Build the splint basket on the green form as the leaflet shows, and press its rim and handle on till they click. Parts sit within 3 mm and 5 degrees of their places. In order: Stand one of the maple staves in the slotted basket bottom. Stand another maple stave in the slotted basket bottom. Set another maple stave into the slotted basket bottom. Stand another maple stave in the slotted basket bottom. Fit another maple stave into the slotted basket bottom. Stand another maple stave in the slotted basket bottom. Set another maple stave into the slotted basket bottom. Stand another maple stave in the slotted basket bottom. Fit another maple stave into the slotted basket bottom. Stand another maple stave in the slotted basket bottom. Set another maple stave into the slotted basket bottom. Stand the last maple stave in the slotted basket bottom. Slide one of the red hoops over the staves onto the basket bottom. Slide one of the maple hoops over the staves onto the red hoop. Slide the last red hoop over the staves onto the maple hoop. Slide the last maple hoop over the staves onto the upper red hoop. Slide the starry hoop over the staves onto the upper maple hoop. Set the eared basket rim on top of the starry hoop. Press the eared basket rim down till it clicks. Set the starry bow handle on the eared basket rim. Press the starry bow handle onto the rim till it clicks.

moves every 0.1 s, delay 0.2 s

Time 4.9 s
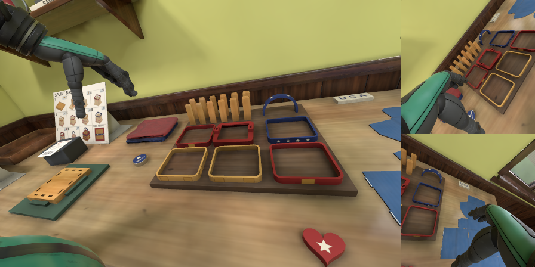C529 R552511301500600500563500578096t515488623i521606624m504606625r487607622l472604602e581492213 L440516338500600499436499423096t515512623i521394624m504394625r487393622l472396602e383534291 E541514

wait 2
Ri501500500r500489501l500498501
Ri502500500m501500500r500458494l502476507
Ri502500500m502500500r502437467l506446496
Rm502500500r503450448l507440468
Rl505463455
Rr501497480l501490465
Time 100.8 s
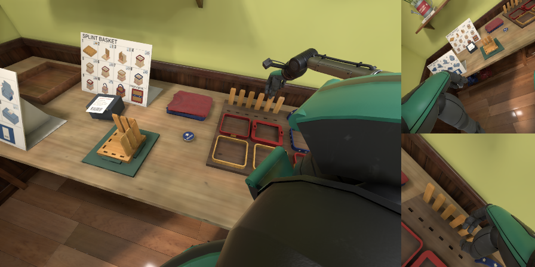C547 R578601410499600501509499600020t515529624i524564625m507564625r490540566l479539560e599536304 L355520212500600499491499400096t515512623i521394624m504394625r487393622l472396602e398524147 E456545

R532512514500509499500e489500515
R518517508501505499500e492500510
R506513503e496500506
Re498502502
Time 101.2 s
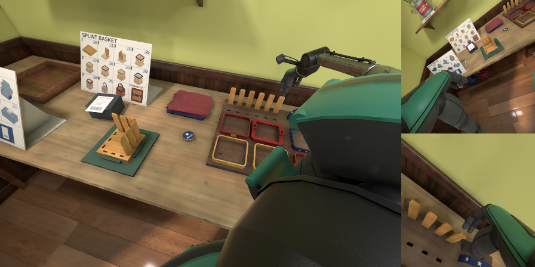C547 R596603417500600499525501597020t515529624i524564625m507564625r490540566l479539560e595536311 L355520212500600499491499400096t515512623i521394624m504394625r487393622l472396602e398523147 E456545

R500501500
R500499500500500500500
hold
hold
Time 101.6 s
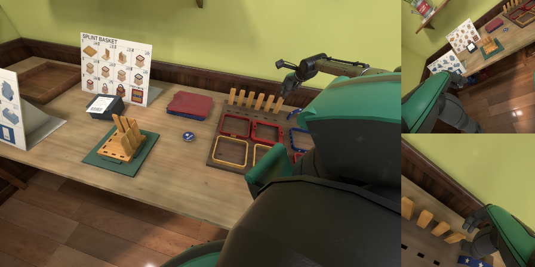C547 R597607419500600500527500596020t515529624i524564625m507564625r490540566l479539560e594537313 L355520212500600499491499400096t515512623i521394624m504394625r487393622l472396602e398524147 E456545

R500507502
R500514503500499500500
R499518503
R500518501
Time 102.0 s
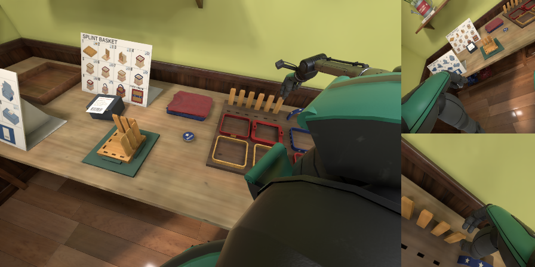C547 R598609419500600500527500596020t515529624i524564625m507564625r490540566l479539560e593537313 L355521212500600499491499400096t515512623i521394624m504394625r487393622l472396602e398524147 E456545

R501511500
hold
hold
Rt500502500i500497500m500497500
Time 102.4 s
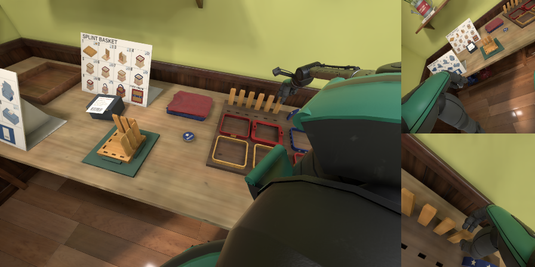C547 R597615419500600500526500597020t515529624i524564625m507564625r490540566l479539560e591537316 L355520212500600499491499400096t515512623i521394624m504394625r487393622l472396602e398524147 E456545

R500500500t500504500i500495500m500495500
Ri500495500m500495500
Rt500503501i500495500m500494500
Rt500503501i500495500m500494500
Rt500504500i500495500m500494500
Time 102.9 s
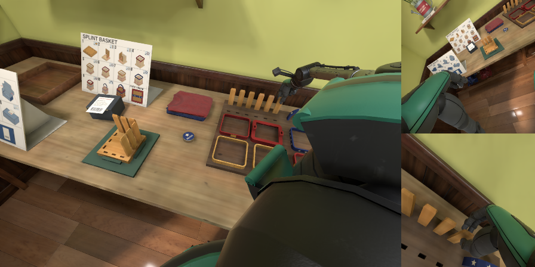C547 R597615419500600500526500597012t515533624i524560625m507560626r490540566l479539560e590537316 L355520212500600499491499400096t515512623i521394624m504394625r487393622l472396602e398524147 E456545

Rt500506500i500494500m500494500
Rt500503499i500498500m500498499
Rt501510497i499497498m499496497r500500499l500500499
Rt502517494i498495497m499494496r500500497l500500497
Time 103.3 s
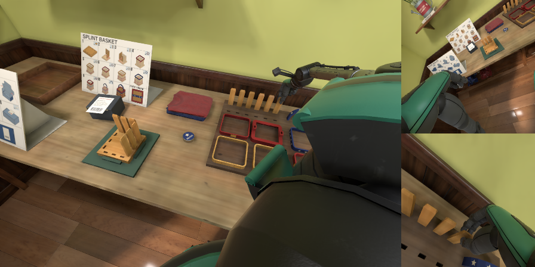C547 R597615419500600500526500597005t515534625i524555626m507554626r490540566l479539560e591537316 L355520212500600499491499400096t515512623i521394624m504394625r487393622l472396602e398524147 E456545

R500498500t502520492i498492496m499491495
R500491500r500500497l501500497
R499481498t502518494i498491497r500500497
R496470491r500500497l500500498
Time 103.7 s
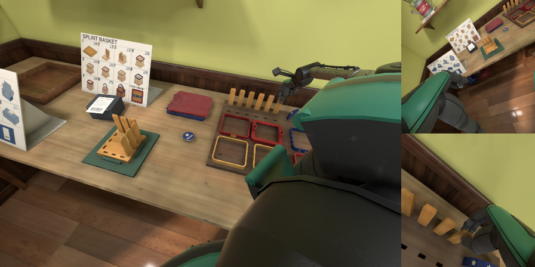C547 R597615419500600500526500597003t515536624i524555625m506554626r490540563l479540557e591537316 L355520212500600499491499400096t515512623i521394624m504394625r487393622l472396602e398524147 E456545

R493464483r500500497l500500498
R482468474500497500500
R468478469500493500500r500501497l500501498
R456488469500490500500e514502473
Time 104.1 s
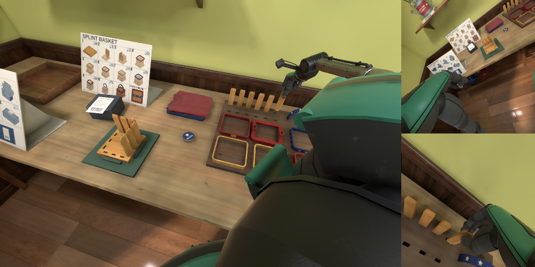C547 R596604416500600500526500597003t515536625i524555625m507554625r490540560l479540554e596537309 L355520212500600499491499400096t515512623i521394624m504394625r487393622l472396602e398524147 E456545

R449495472500488501500e509504481
R446498475500487501500r499501499l500501498
R446498475499487501500
R447498474499487501500
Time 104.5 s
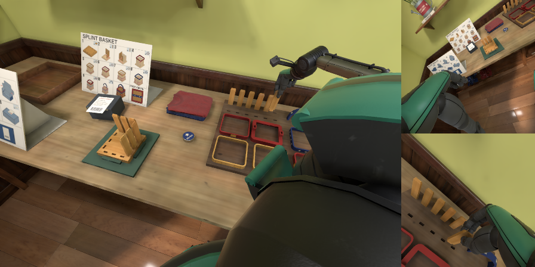C547 R580597404500600501514499599003t515536625i524555626m507554625r491541557l479541552e602537298 L355520212500600499491499400096t515512623i521394624m504394625r487393622l472396602e398524147 E456545

R447498474500487501500r500501499
R447498474500488501500e501502498
R447498475500488501500e498503504
R447498475500487501500e498501505
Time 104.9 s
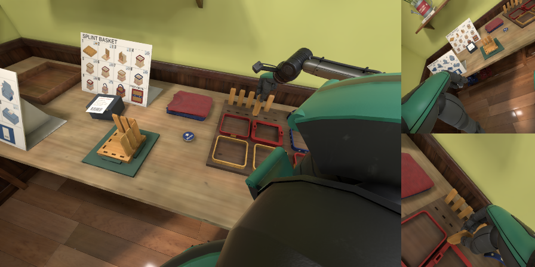C547 R558596393500600502495498600003t515536625i524555626m507554625r490542557l478541551e603536295 L355520212500600499491499400096t515512623i521394624m504394625r487393622l472396602e398524147 E456545

R448497475500487501500e497499508
R448498475500487500500e494501513
R448496476500488500500
R448497475500488501500
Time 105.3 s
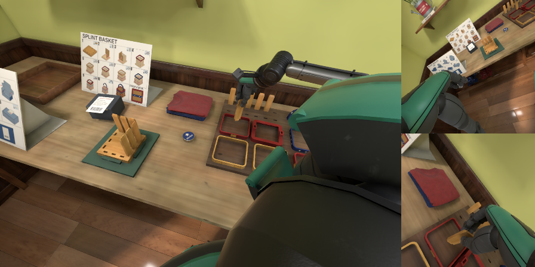C547 R536595382499600502478498597003t515536625i524555626m507554625r490542556l478541551e602536297 L355520212500600499491499400096t515512623i521394624m504394625r487393622l472396602e398524147 E456545

R448497475500487501500
R448498475500487500500
R448497475500488500500
R448497475501488501500
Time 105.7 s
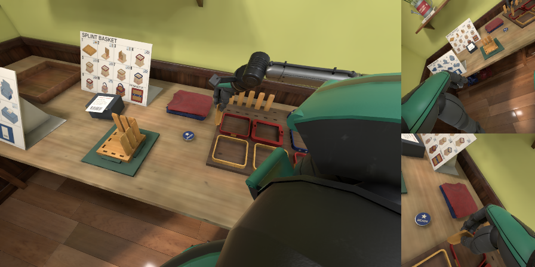C547 R514594372498600503461497592003t515536625i524555626m507554625r490542556l478541551e599535305 L355520212500600499491499400096t515512623i521394624m504394625r487393622l472396602e398523147 E456545

R448497475501487501500
R448497475500487501500
R448497475500488500500
R448497475500488500500e464496532
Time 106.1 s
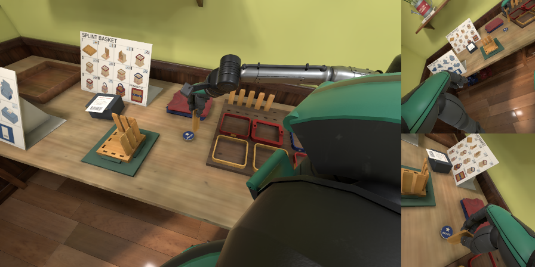C547 R493593361498600503445496583003t515536625i524555626m507554625r490542556l478541551e590534317 L355520212500600499491499400096t515512623i521394624m504394625r487393622l472396602e398523147 E456545

R448497475501488501500e461493529
R448496476501487501500
R449497475500487501500
R448498476500488501500
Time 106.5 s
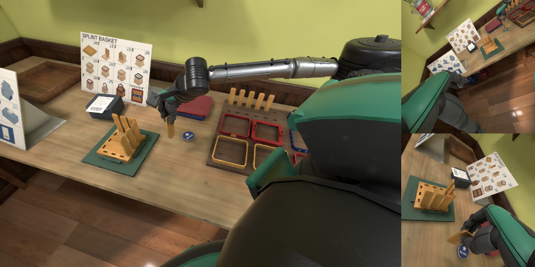C547 R471592351497600503431496572003t515536625i524555626m507554625r490542556l478541551e575533330 L355520212500600499491499400096t515512623i521394624m504394625r487393622l472396602e398524147 E456545

R447499478501488500500
R446500481501487500500e449496514
R446503484501487501500e449496509
R445506489500487501500
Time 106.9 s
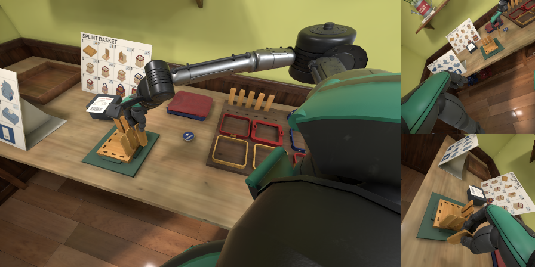C547 R449591341496600503419495558003t515536625i524555626m507554625r490542556l478541551e554532339 L355520212500600499491499400096t515512623i521394624m504394625r487393622l472396602e398524147 E456545

R444508494500487501500
R446515502501487501500
R450517510501488501500
R461516521501490501500e468507495
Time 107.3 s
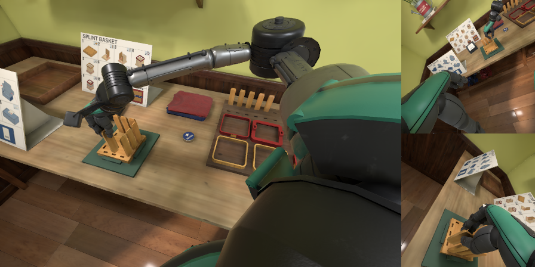C547 R425594336496600503409495542003t515536625i524555626m507554625r490542556l478541551e532531342 L355520212500600499491499400096t515512623i521394624m504394625r487393622l472396602e398524147 E456545

R474513529501493501500e478505495
R489509534
R499505536500499501500
R505506537
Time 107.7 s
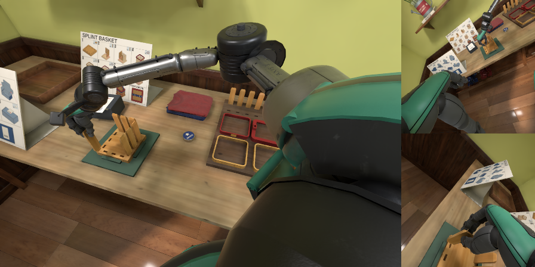C547 R408600342496600503404495528003t515536625i524555626m507554625r490542556l478541551e517534340 L355520212500600499491499400096t515512623i521394624m504394625r487393622l472396602e398524147 E456545

R505505536
R505504536
R504504535
R504507529
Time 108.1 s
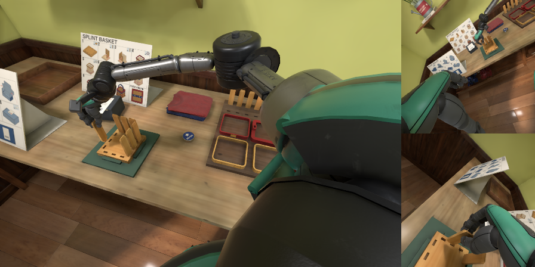C547 R408603357495600503404494527003t515536625i524555626m507554625r490542556l478541551e516537339 L355520212500600499491499400096t515512623i521394624m504394625r487393622l472396602e397524147 E456545

R503509521
R502507511
R501502504
hold
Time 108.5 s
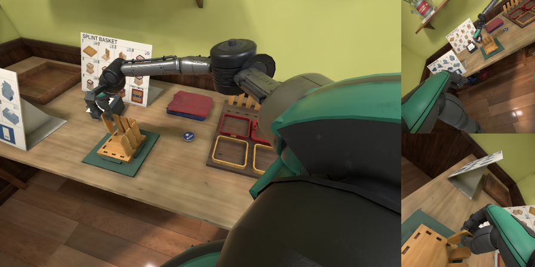C547 R410606369495600503404494527003t515536625i524555626m507554625r490542556l478541551e515541339 L355520212500600499491499400096t515512623i521394624m504394625r487393622l472396602e398524147 E456545

hold
R500501501500499499500
R500503502498498498500
R499505501497497497500
